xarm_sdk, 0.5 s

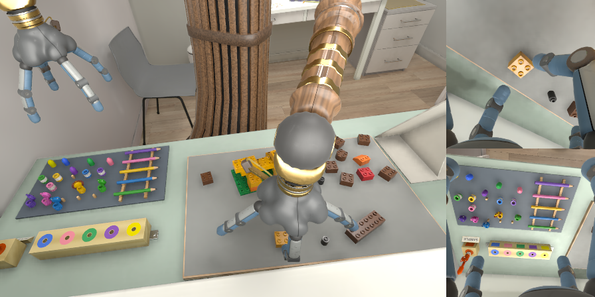R 586 -39 269, 0 0 -100, 0 100 0, 195, tips 0 -110 179, 109 0 179, 0 109 179, -109 0 179. L 551 579 71, 0 -1 -100, -83 -55 0, 54, tips 0 37 179, 140 0 163, 0 -37 179, -145 0 158. Base. Camera 807 642 595, -55 -45 -71, -56 82 -9
right.set_servo_cartesian([585.7, -39.2, 269.3, -180.0, -0.1, 180.0])
right.set_gripper_position(850)
right.move_thumb(0.0, -109.6, 178.9)
right.move_index(109.4, 0.0, 179.0)
right.move_middle(0.0, 109.4, 179.0)
right.move_ring(-109.4, 0.0, 179.0)
left.set_servo_cartesian([550.8, 578.8, 71.2, 179.7, -0.3, -56.3])
left.set_gripper_position(234)
left.move_thumb(0.0, 36.5, 179.0)
left.move_index(139.8, 0.0, 163.1)
left.move_middle(0.2, -36.7, 179.0)
left.move_ring(-145.4, 0.0, 157.8)
base.move(0.0, 0.0, 0.0)

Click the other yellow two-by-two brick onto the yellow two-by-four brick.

right.set_servo_cartesian([585.6, -38.8, 269.2, -180.0, -0.1, 180.0])
left.set_servo_cartesian([549.8, 577.1, 54.9, 180.0, -0.2, -56.3])
left.set_gripper_position(189)
left.move_thumb(0.0, 31.6, 179.0)
left.move_index(145.6, 0.0, 157.6)
left.move_middle(0.2, -31.7, 179.0)
left.move_ring(-145.7, 0.0, 157.5)
base.move(0.0, -0.1, 0.0)
